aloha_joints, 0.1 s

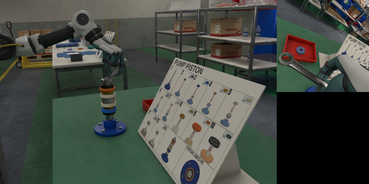R joints 43 10 63 -13 -75 31, 634 -382 1001, -1 -3 -100, 81 -59 1, 14, tips 15 31 124, 24 60 125, 7 60 125, -10 42 56, -22 41 51. Torso joints 444. Base. Camera 333 -1316 1209, 38 88 -29, 91 -40 -4
[0.750, 0.174, 1.105, -0.228, -1.301, 0.536, 0.15, 0.015, 0.031, 0.124, 0.024, 0.060, 0.125, 0.007, 0.060, 0.125, -0.010, 0.042, 0.056, -0.022, 0.041, 0.051, 0.444, 0.000, 0.000, 0.000]

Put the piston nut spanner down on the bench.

[0.764, 0.172, 1.079, -0.246, -1.294, 0.559, 0.00, 0.017, 0.061, 0.112, 0.022, 0.049, 0.121, 0.005, 0.045, 0.117, -0.010, 0.042, 0.056, -0.021, 0.041, 0.052, 0.444, 0.000, 0.000, 0.000]
